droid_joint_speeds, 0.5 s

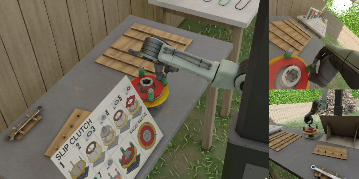R joints -90 9 94 -38 -108 91, 204 439 143, 0 0 -100, 98 -20 0, 8, tips 23 36 129, 24 73 132, 8 54 76, -13 50 67. Torso joints 833. Base. Camera -866 82 1149, 66 31 -69, 37 -93 -6

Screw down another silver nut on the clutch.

[0.16, -0.36, 0.43, 0.28, 0.80, -1.26, 0.88, -0.001, -0.006, 0.000, -0.001, 0.010, 0.000, 0.000, 0.000, 0.012, 0.000, -0.003, 0.011, 0.000, 0.000, 0.000, 0.000]
